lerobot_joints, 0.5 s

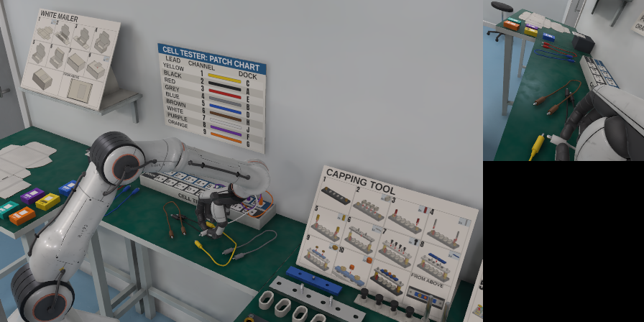R joints 39 32 89 11 92 -129, 539 -221 26, -18 15 -97, 62 78 0, 0, tips 24 51 154, 26 79 157, 9 62 93, -14 58 83, -30 58 75. Torso joints 380. Base. Camera -620 -691 983, 83 26 -49, 29 -96 -1
{"j1.pos": 39.3, "j2.pos": 31.7, "j3.pos": 89.0, "j4.pos": 10.8, "j5.pos": 91.7, "j6.pos": -128.6, "grip.pos": 0, "thumb_x.pos": 24.1, "thumb_y.pos": 51.2, "thumb_z.pos": 154.5, "index_x.pos": 25.9, "index_y.pos": 79.2, "index_z.pos": 156.5, "middle_x.pos": 9.1, "middle_y.pos": 61.9, "middle_z.pos": 92.9, "ring_x.pos": -13.6, "ring_y.pos": 57.9, "ring_z.pos": 82.7, "little_x.pos": -30.4, "little_y.pos": 58.3, "little_z.pos": 74.8, "t1.pos": 380.0, "forward.pos": 0.0, "left.pos": 0.0, "turn_left.pos": 0.0}

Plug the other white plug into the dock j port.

{"j1.pos": 39.1, "j2.pos": 30.0, "j3.pos": 89.4, "j4.pos": 10.1, "j5.pos": 91.6, "j6.pos": -127.7, "grip.pos": 0, "thumb_x.pos": 25.0, "thumb_y.pos": 55.6, "thumb_z.pos": 152.7, "index_x.pos": 26.5, "index_y.pos": 75.5, "index_z.pos": 154.7, "middle_x.pos": 9.1, "middle_y.pos": 63.3, "middle_z.pos": 88.9, "ring_x.pos": -14.6, "ring_y.pos": 60.8, "ring_z.pos": 79.7, "little_x.pos": -30.4, "little_y.pos": 59.1, "little_z.pos": 72.9, "t1.pos": 380.3, "forward.pos": 0.0, "left.pos": 0.0, "turn_left.pos": 0.0}
